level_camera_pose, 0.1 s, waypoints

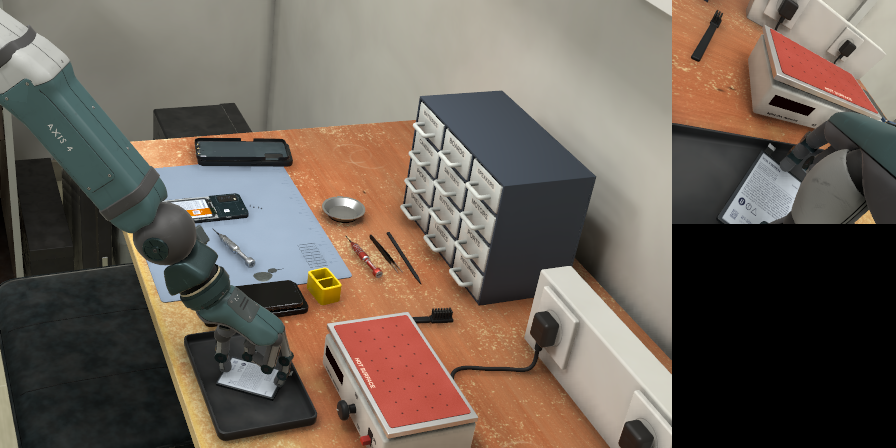R -23 889 1041, 2 100 9, 96 0 -27, 40, tips 15 9 125, 16 84 126, 6 45 63. Camera 910, 5 53 85, 100 -10 0
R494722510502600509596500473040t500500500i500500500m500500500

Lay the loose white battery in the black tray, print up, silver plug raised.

R493722509504600508596499473026t501524497i501475496m500500501
